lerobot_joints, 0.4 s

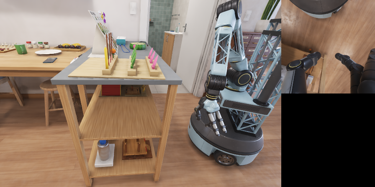R joints -22 28 45 129 -33 36 -43, 299 422 519, -2 -1 -100, -70 72 1, 44, tips 0 -35 176, 30 125 157, 0 33 178, -30 125 157. Torso joints 86. Base. Camera 498 1190 1072, 26 -83 -48, -94 -32 5
{"j1.pos": -21.9, "j2.pos": 28.4, "j3.pos": 44.7, "j4.pos": 128.6, "j5.pos": -33.0, "j6.pos": 36.1, "j7.pos": -43.2, "grip.pos": 29, "thumb_x.pos": 0.0, "thumb_y.pos": -34.8, "thumb_z.pos": 175.7, "index_x.pos": 30.3, "index_y.pos": 125.2, "index_z.pos": 156.6, "middle_x.pos": 0.0, "middle_y.pos": 32.9, "middle_z.pos": 177.9, "ring_x.pos": -30.3, "ring_y.pos": 125.2, "ring_z.pos": 156.6, "t1.pos": 85.7, "forward.pos": 0.0, "left.pos": 0.0, "turn_left.pos": 0.0}

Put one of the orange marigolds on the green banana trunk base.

{"j1.pos": -26.9, "j2.pos": 37.3, "j3.pos": 34.6, "j4.pos": 123.2, "j5.pos": -28.8, "j6.pos": 33.4, "j7.pos": -25.5, "grip.pos": 29, "thumb_x.pos": 0.0, "thumb_y.pos": -34.4, "thumb_z.pos": 175.7, "index_x.pos": 30.3, "index_y.pos": 125.2, "index_z.pos": 156.7, "middle_x.pos": 0.0, "middle_y.pos": 33.0, "middle_z.pos": 177.8, "ring_x.pos": -30.3, "ring_y.pos": 125.2, "ring_z.pos": 156.7, "t1.pos": 85.7, "forward.pos": -0.1, "left.pos": 0.0, "turn_left.pos": 0.0}
